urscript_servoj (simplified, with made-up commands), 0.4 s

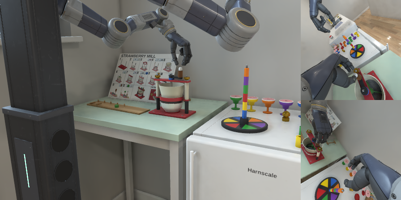R joints 58 64 -47 86 65 -89 -16, 546 -341 1204, 0 0 -100, 91 42 0, 40, tips 15 19 124, 24 75 125, 7 74 125, -10 40 66, -21 39 59. L joints -35 65 40 44 1 -95 -77, 564 -98 1099, -2 -1 -100, 2 100 -1, 19, tips 15 -31 124, 22 -65 126, 5 -65 127, -10 -40 66, -21 -39 59. Torso joints 752. Base. Camera -564 -655 1218, 82 53 -23, 53 -85 -3
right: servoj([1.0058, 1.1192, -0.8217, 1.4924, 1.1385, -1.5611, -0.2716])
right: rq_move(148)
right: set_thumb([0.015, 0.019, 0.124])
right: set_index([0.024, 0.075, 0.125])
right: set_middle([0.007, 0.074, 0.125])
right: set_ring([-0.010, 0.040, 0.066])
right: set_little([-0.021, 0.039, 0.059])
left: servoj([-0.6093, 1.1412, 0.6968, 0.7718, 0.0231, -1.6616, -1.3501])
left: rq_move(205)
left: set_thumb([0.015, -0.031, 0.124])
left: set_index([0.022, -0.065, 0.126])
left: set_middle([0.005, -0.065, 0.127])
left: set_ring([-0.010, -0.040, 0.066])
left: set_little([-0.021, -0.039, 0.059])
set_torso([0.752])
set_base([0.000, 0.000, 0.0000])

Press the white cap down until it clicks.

right: rq_move(147)
right: set_index([0.024, 0.074, 0.125])
right: set_middle([0.006, 0.075, 0.125])
right: set_ring([-0.010, 0.041, 0.066])
left: rq_move(255)
left: set_thumb([0.015, -0.041, 0.124])
left: set_index([0.021, -0.052, 0.125])
left: set_middle([0.004, -0.052, 0.124])
